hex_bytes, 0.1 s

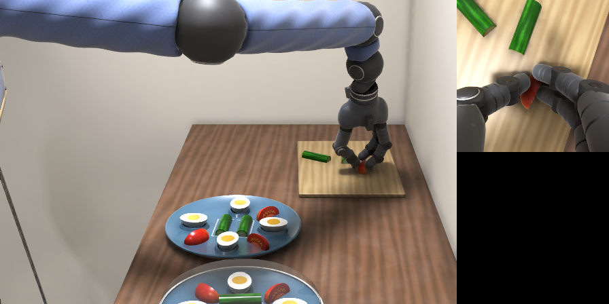R 287 639 1573, 6 94 33, 98 -12 17, 4, tips 0 -15 176, 15 9 177, -15 15 179. Base. Camera 1529, -1 36 93, 100 3 0

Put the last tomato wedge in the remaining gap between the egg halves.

80D78375D7D37AF7C6FFF800800800800800800800800800800800800
